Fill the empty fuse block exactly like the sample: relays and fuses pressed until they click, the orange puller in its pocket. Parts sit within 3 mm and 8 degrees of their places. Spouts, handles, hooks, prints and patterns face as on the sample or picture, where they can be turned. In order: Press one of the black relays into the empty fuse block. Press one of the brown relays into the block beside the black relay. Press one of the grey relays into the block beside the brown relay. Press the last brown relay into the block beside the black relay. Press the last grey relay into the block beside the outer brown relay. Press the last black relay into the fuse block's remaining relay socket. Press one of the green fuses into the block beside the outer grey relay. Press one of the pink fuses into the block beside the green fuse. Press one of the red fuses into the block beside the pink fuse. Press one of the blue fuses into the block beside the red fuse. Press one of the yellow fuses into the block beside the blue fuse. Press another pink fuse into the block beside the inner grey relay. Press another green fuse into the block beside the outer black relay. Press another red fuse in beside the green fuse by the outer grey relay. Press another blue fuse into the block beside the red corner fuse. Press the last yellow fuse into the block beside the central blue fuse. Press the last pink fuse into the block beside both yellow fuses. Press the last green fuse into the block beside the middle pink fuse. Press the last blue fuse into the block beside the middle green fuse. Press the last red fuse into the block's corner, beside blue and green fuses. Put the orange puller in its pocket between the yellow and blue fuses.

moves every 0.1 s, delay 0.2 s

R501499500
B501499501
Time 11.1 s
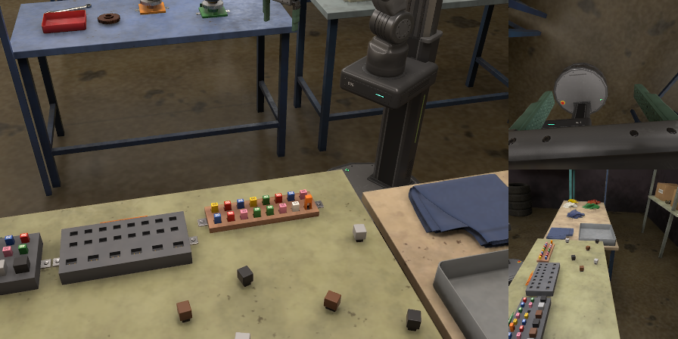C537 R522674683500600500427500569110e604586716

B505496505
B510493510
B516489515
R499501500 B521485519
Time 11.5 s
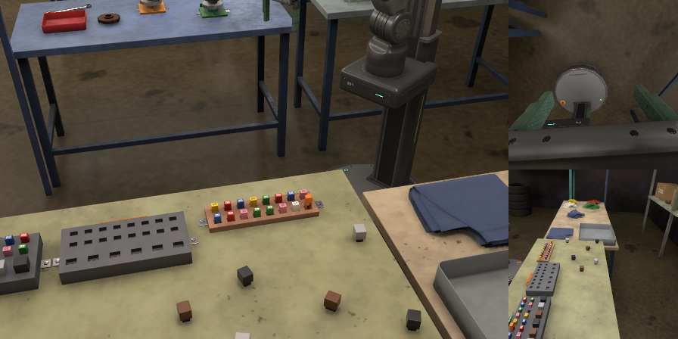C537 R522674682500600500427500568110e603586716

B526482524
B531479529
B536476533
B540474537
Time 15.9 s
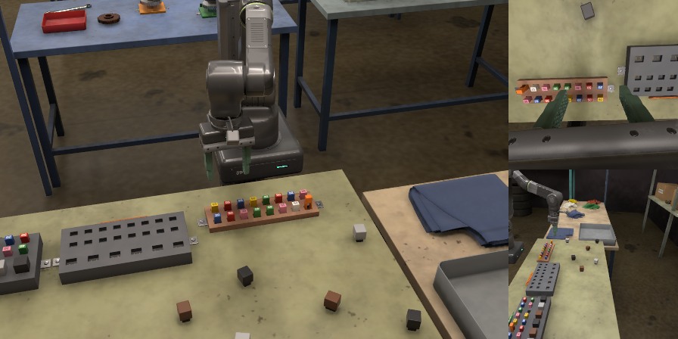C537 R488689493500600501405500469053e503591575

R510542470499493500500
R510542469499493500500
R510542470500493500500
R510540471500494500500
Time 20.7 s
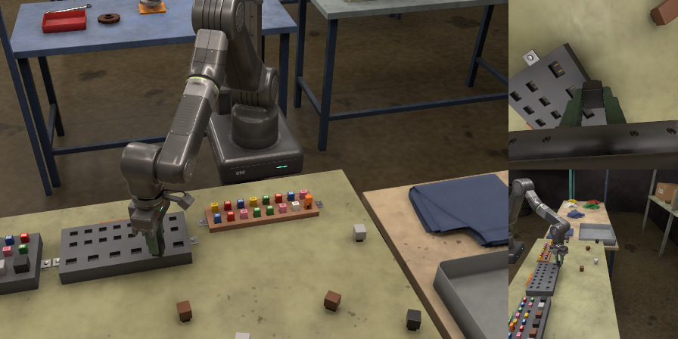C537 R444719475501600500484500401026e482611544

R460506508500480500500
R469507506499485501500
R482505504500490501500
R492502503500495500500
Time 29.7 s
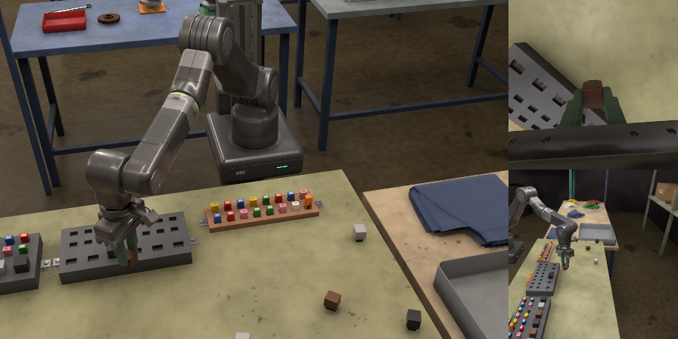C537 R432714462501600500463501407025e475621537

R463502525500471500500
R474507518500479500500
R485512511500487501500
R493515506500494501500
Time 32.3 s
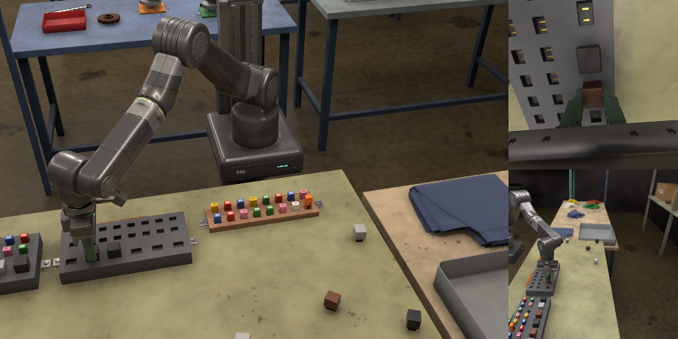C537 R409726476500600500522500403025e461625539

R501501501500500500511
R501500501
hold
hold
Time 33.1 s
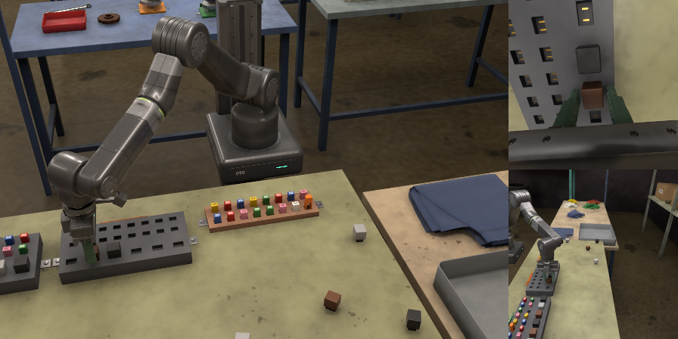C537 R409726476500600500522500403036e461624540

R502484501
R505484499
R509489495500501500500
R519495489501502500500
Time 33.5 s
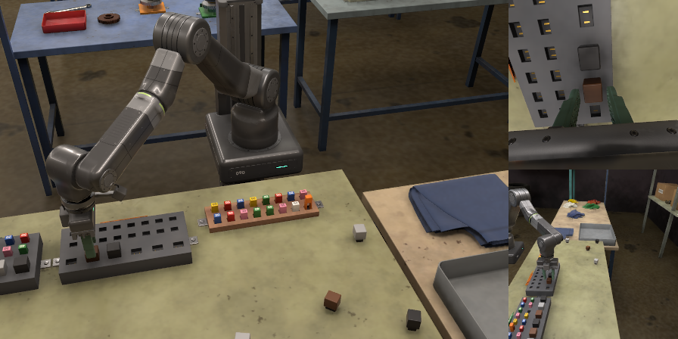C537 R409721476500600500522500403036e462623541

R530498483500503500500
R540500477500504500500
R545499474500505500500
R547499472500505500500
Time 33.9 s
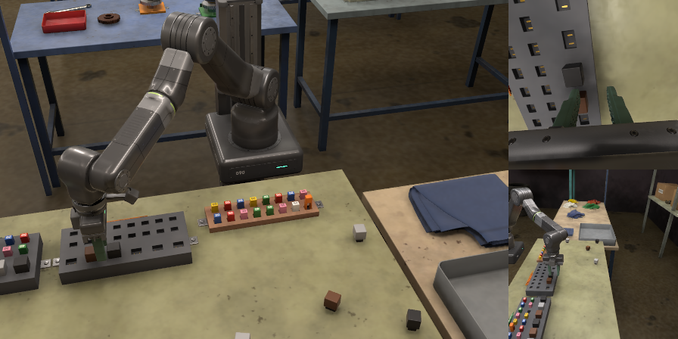C537 R419720470500600500519500402036e467622539

R547499471500505500500
R547499471500505500500
R548499472499505500500
R548499472499505500500
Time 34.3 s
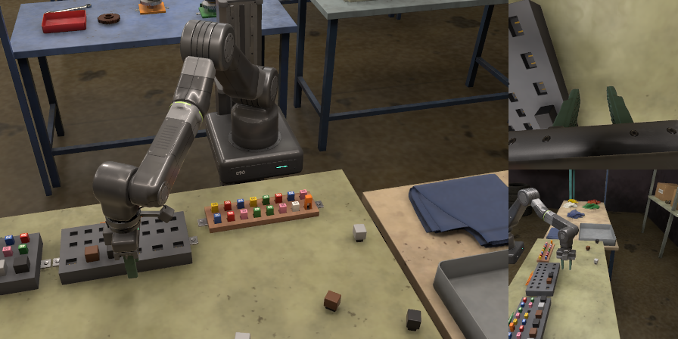C537 R439720457500600501512501401036e477624534

R548499472500505499500
R548500471500505499500
R548500471500505500500
R548499471499505500500
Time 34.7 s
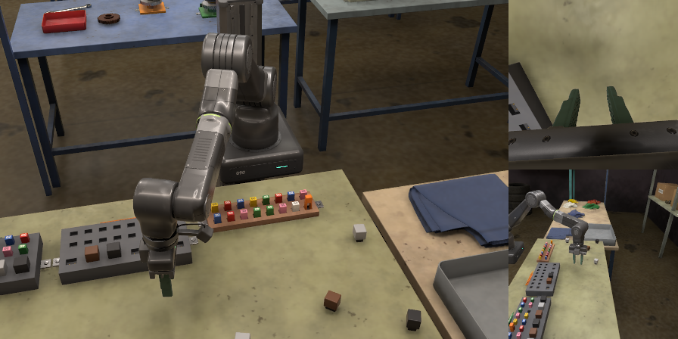C537 R459720445500600500504500400036e487628528

R547500472499505500500
R546505473500505500500
R545510473500504500500
R538513477500504500500
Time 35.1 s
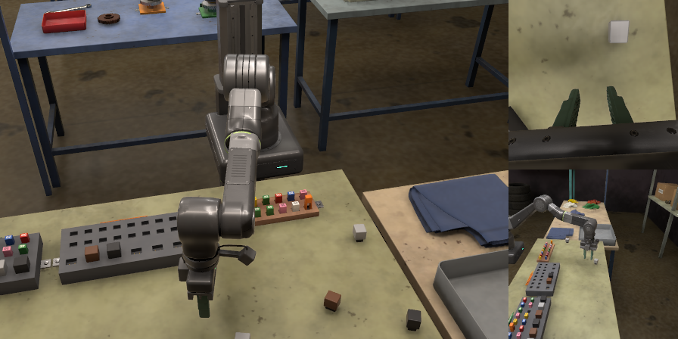C537 R480720432500600500496500400036e498637521

R529513483499503500500
R517510491
R509505496
hold
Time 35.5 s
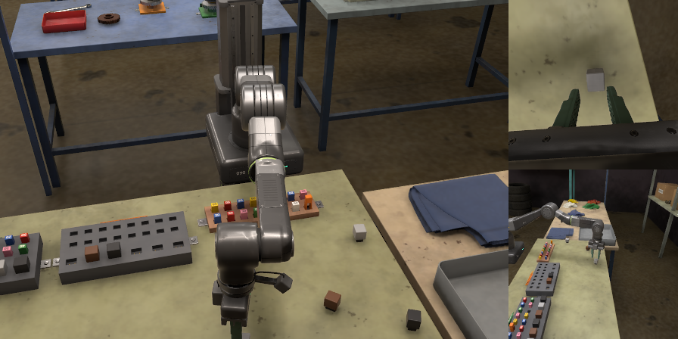C537 R494726423500600500491500400036e506651514

R501500500
R500499501
hold
hold
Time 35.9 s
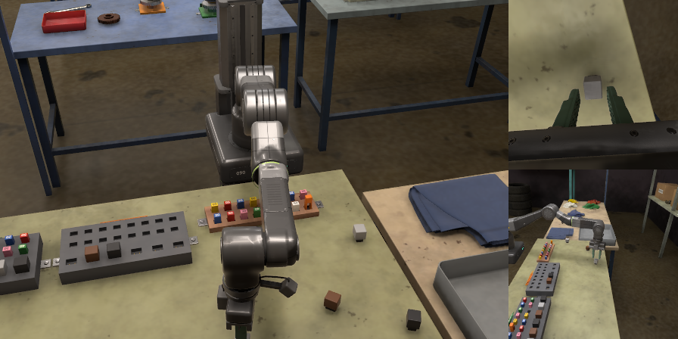C537 R496727422500600500491500400036e507653513

R500500502
R500502502
R499506502500499500500
R499510502
R500512502
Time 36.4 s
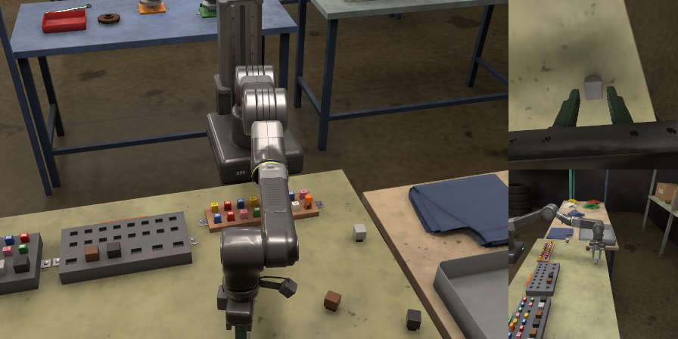C537 R496728422500600500491500400036e507653513

R501511501500500500464
R501508501
R500504501
hold
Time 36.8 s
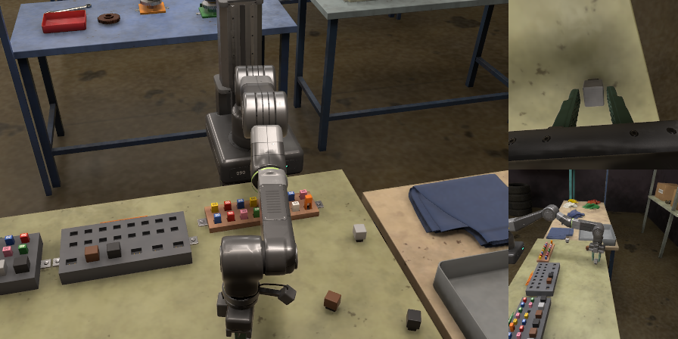C537 R496733422500600500492500400036e507655512

hold
hold
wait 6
R500496502
R498492502
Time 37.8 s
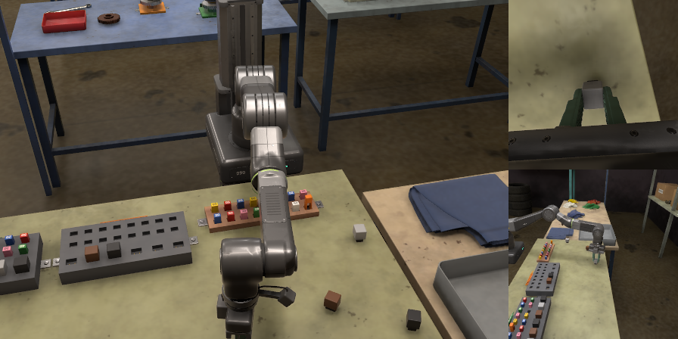C537 R495734422500600500492500400025e507655512

R494483504500499500500
R488474508
R478467514500498500500
R469465518500497500500
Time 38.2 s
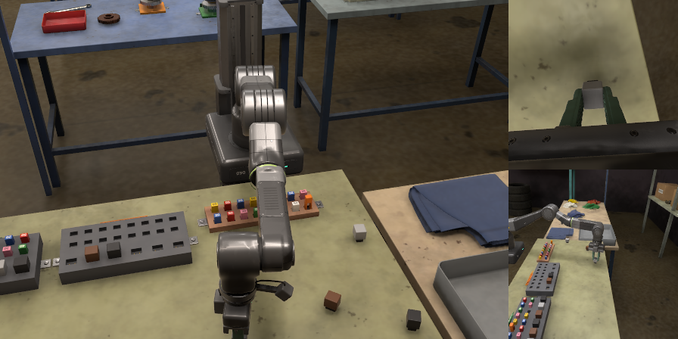C537 R493729423500600500493500400025e506653513

R462470521500497500500
R459478523500496500500
R457488524500496500500
R456494525500496500500
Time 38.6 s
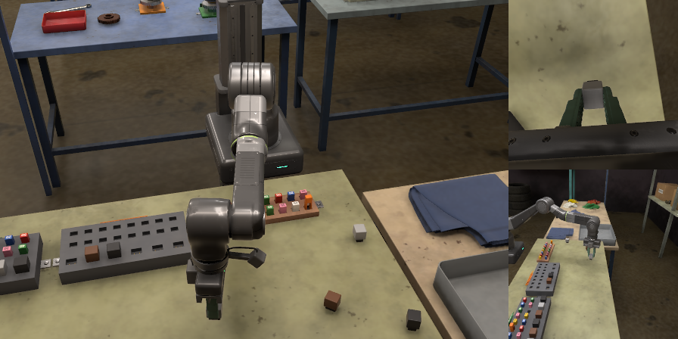C537 R477715431500600500498500400025e497637520

R457498525500496500500
R457498524500497500500
R457499524500497500500
R457499524500496501500
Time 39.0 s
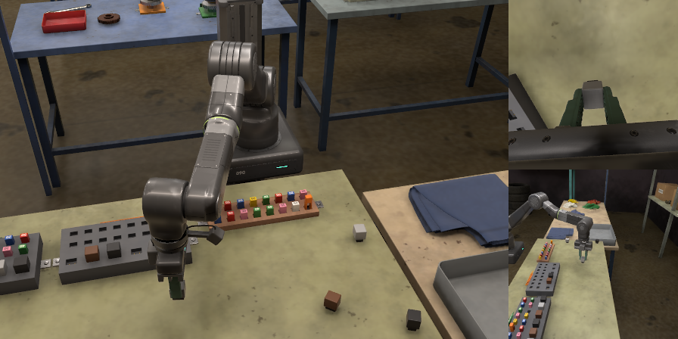C537 R460714440501600500503500400025e490631525

R458499524500496501500
R458498524500496500500
R457499524500496500500
R457499524500496500500
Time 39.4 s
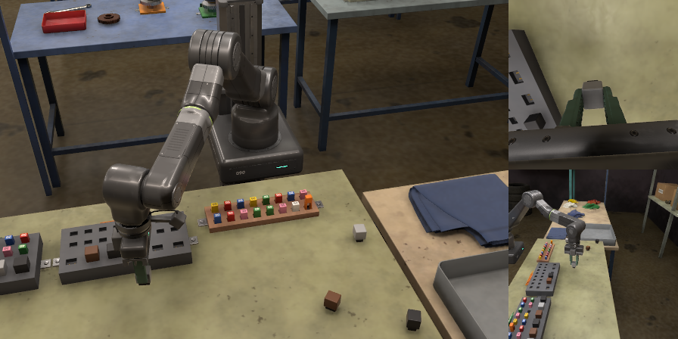C537 R442714450500600500509500400025e481627530

R458498524500496501500
R458498524500497501500
R458498524500497500500
R457499524500496500500
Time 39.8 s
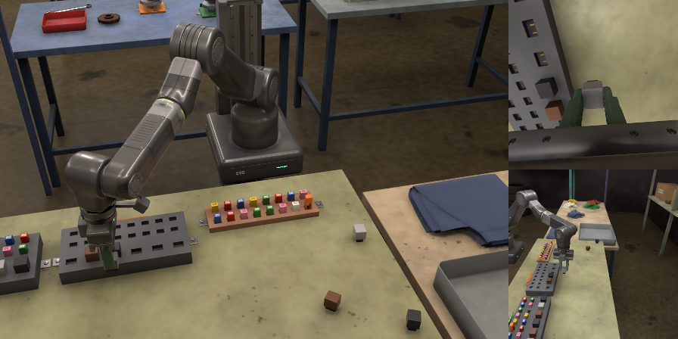C537 R423714460500600500515500401025e471626534

R459500523500496500500
R463502521500497500500
R471507517500498501500
R480512513500498501500
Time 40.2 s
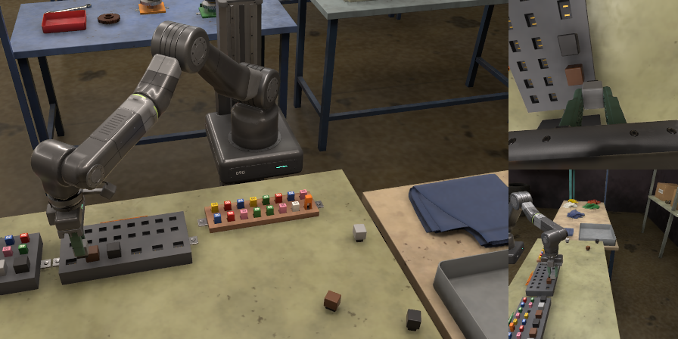C537 R404714469501600500520500402025e461627538

R490515507
R496515503
R500511501
R501506501
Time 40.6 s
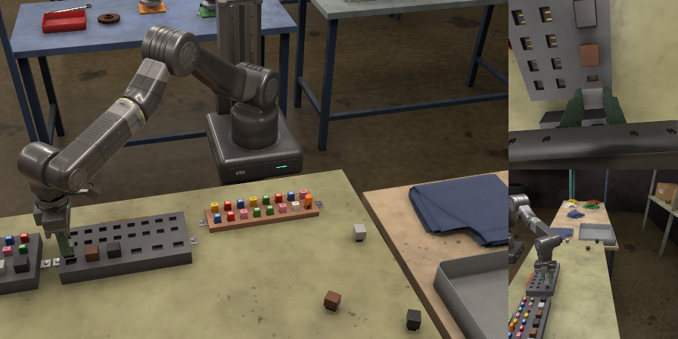C537 R396720474500600500522500402025e456629539

hold
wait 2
R501500501
R501501501
R501505502
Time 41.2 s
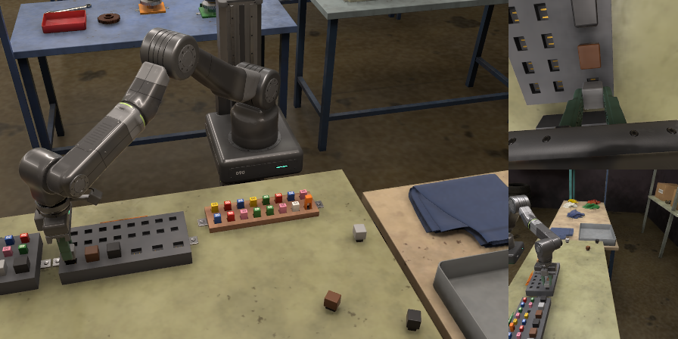C537 R396723474500600500522500402025e455631538

R501508502
R501510501
R501513501
R501515501
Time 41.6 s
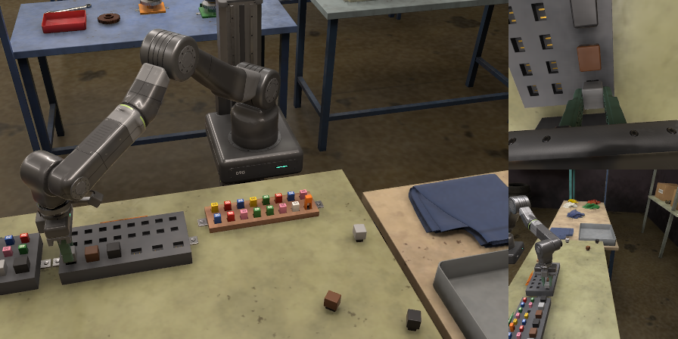C537 R397725474500600500522500402025e455631537

R501518501
R501518501
R501517501
hold
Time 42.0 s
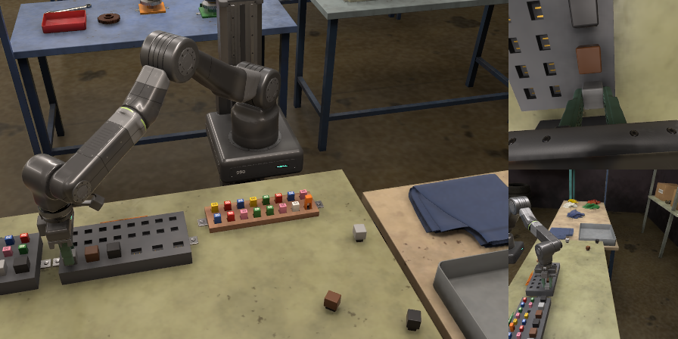C537 R397727474500600499522499402026e454632537

hold
R501511502
R501506502
R501502502
R501500501500500499511
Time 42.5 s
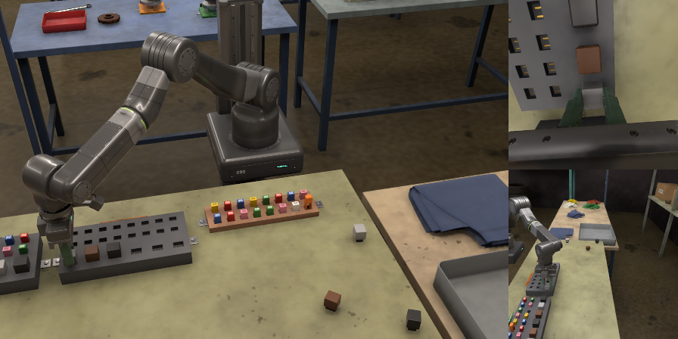C537 R397727474500600500522500402025e454633537

hold
hold
R501499502
hold
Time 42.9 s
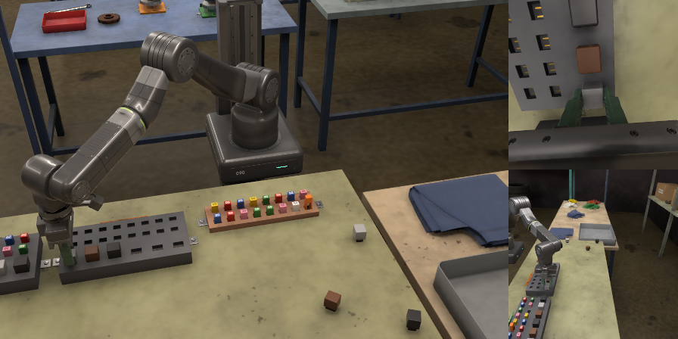C537 R396727473500600500522500402036e454632537

R501496502
R501493501
R501487501
R504481501
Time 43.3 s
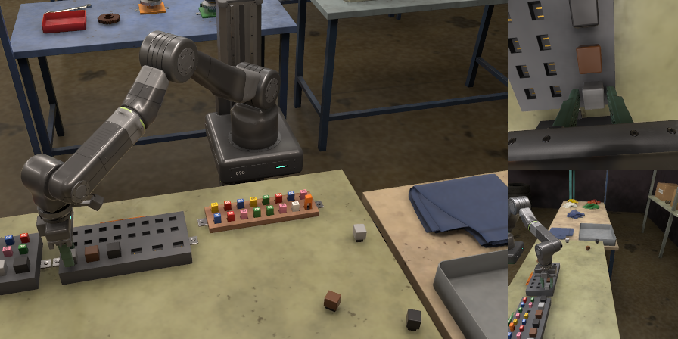C537 R397727474501600500522500402036e454632537

R512481499500501500500
R521485497500503500500
R533492495500505500500
R543496494500506500500
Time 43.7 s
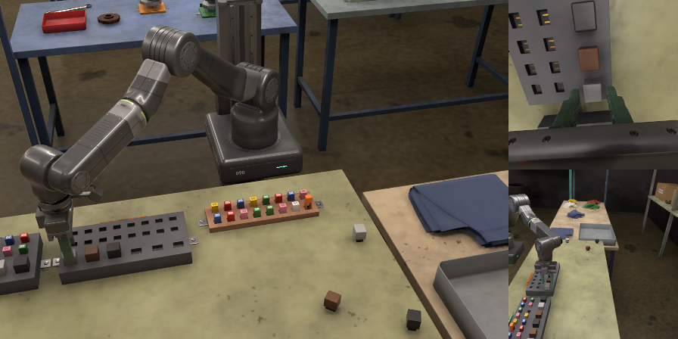C537 R399720473501600500522500402036e456629538

R550498493500506500500
R552499492500507500500
R553499492500507500500
R553499492500507500500
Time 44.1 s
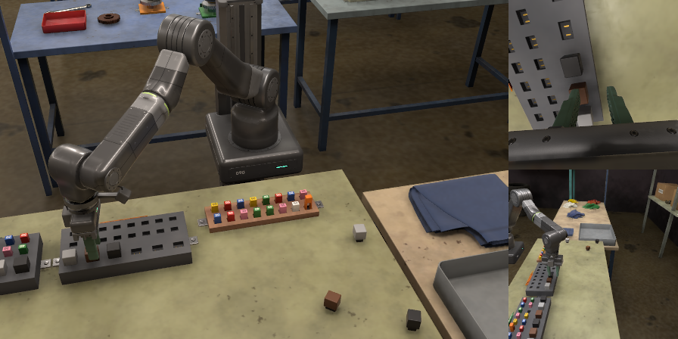C537 R418718470500600500512500401036e469621539

R553499492500507500500
R553499492500507500500
R553499492500507500500
R552499493500507500500
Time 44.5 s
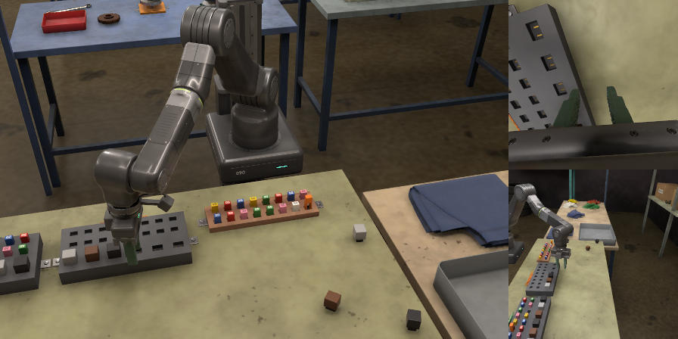C537 R438718466500600500503500400036e478617539

R552499492500507500500
R553499492500507499500
R553500492500507499500
R553499492500507500500
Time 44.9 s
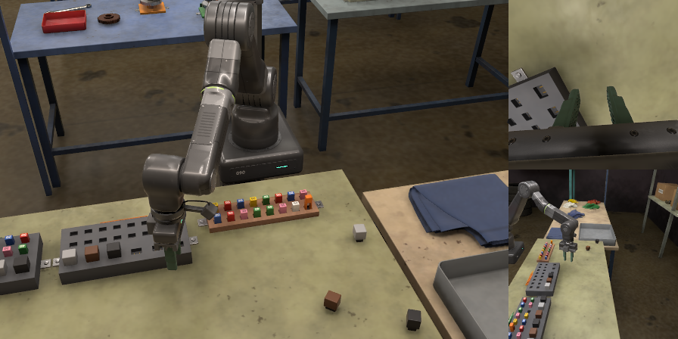C537 R461718463500600500492500400036e490615539

R553499492500507500500
R552499492500507500500
R552499492500507500500
R553499492500507500500
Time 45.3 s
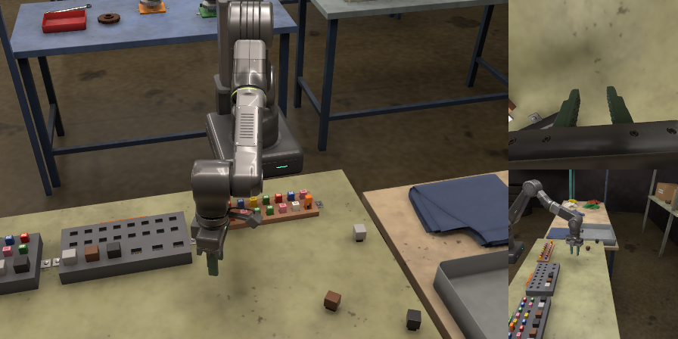C537 R484718459500600500481500402036e501614538

R553500492500507499500
R552500492499508499500
R551500492499508500500
R552502492500507500500
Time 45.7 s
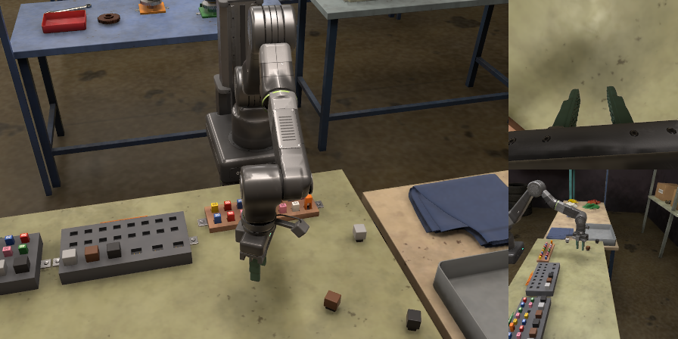C537 R506718455500600500471500404036e512616537

R551508492500506500500
R549513493500506500500
R541515494500506499500
R531516495500505499500
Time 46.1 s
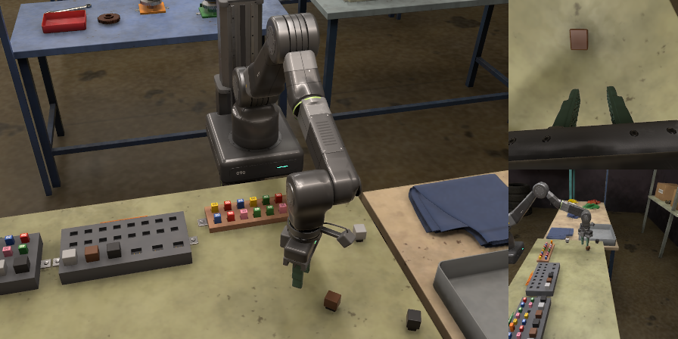C537 R529720451500600500461500408036e523621535

R519511497
R510506499499501500500
hold
hold
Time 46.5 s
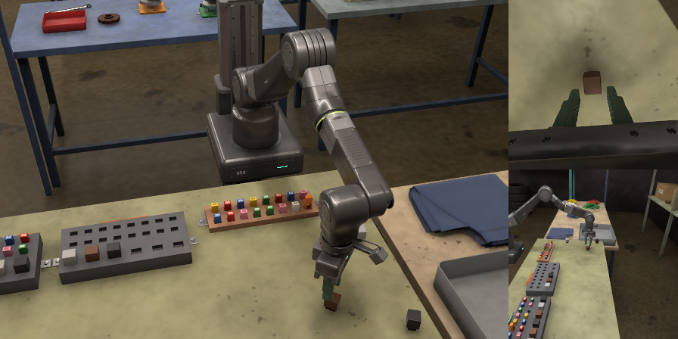C537 R544726448500600500454500411036e531628532

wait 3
R499499501
hold
R499500501
hold
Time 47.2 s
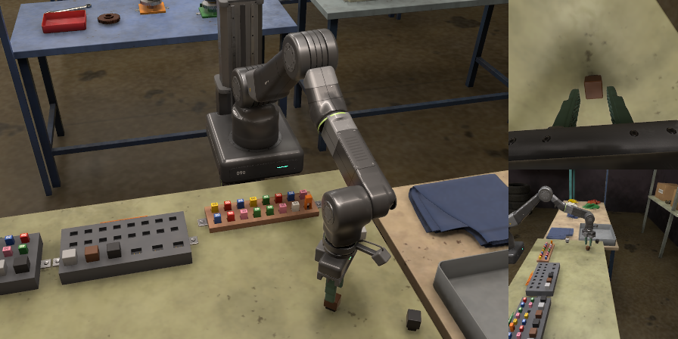C537 R544727448500600500454500411036e531628532

hold
R499500501
R499502501
R499506500
R499510500
